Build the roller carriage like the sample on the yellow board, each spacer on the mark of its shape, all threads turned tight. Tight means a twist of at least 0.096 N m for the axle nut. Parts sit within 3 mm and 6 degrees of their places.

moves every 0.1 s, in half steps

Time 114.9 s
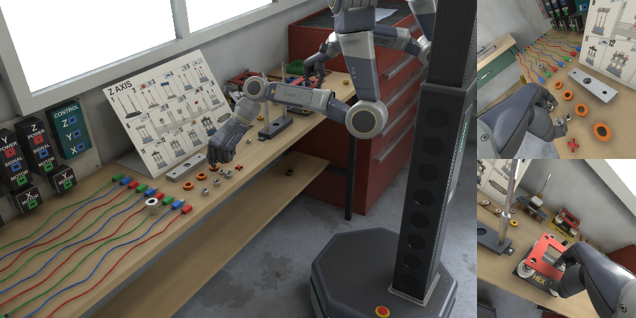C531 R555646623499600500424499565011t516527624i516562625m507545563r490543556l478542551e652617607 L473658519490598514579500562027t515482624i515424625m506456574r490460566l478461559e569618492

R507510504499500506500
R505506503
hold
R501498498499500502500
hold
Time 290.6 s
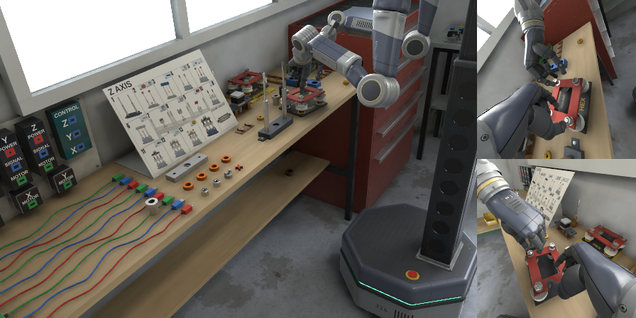C531 R555645637503585447400501495017t515524624i515569625m506543574r490540566l479539559e648620637 L543645615488599501492500400018t515476624i515430626m507456574r490460566l478461560e587617530

R477504524500454500500 L499496511501456489500
R478506520500458500500 L498496513501456489500
R482506518502462501500 L498498513501456489500
R487506513502468501500 L497500510503454490500
R490504511502478501500 L495498509505454489500
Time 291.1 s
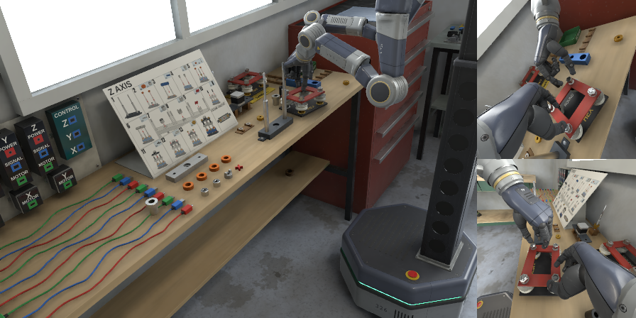C531 R549646643523585452410500457017t515524624i515569625m506543574r490540566l479539559e628612646 L542644619499600499535500406018t515476624i515430626m507456574r490460566l478461560e596621539

R495502506500486500500 L494498508505456489500
L494500508505456491500
L494500508506456492500
L492498507508456493500
L490500506508456493500
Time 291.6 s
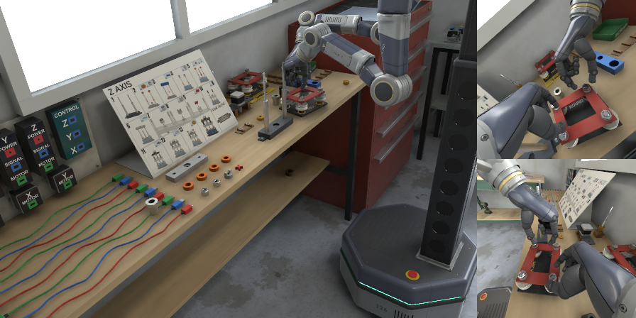C531 R549647644526585453412500452017t515524624i515569625m506543574r490540566l479539559e625610648 L540644621507599507571500430018t515476624i515430626m507456574r490460566l478461560e600621542

L487500507511456492500
L486500506510454494500
L484502505509454496500
L484504505511456496500
L484504505511456496500
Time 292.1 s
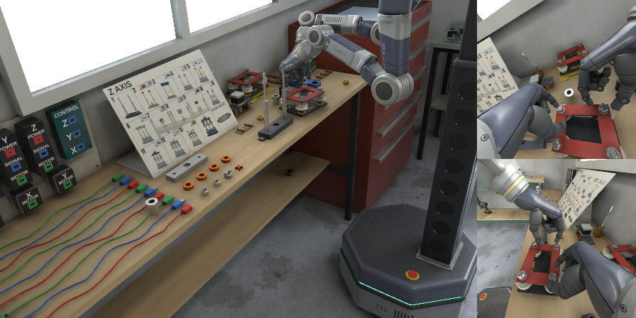C531 R549647644526585453412500452017t515524624i515569625m506543574r490540566l479539559e625610648 L535645624507598520594500466018t515476624i515430626m507456574r490460566l478461560e601622545

L486504506511458496500
L486506506511462496500
L487506504509468500500
L492504503506474501500
L496502500504484500500
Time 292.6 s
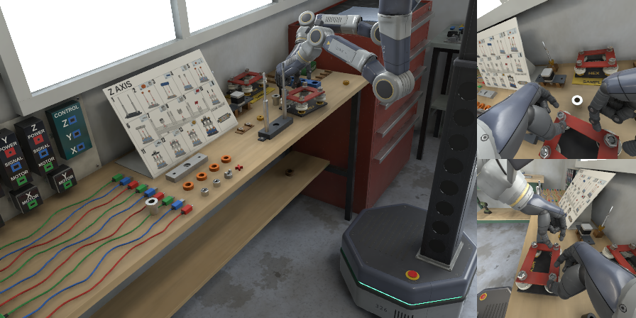C531 R549647644526585453412500452017t515524624i515569625m506543574r490540566l479539559e625610648 L530646626500595530600500500018t515476624i515430626m507456574r490460566l478461560e604622550

hold
hold
hold
hold
R503506499502492501500 L503506499t500499500i500501500
R503514499502486501500t501506499i501494499m500500499r500500499 L501514498500504500500t500494499i500507499m500500499
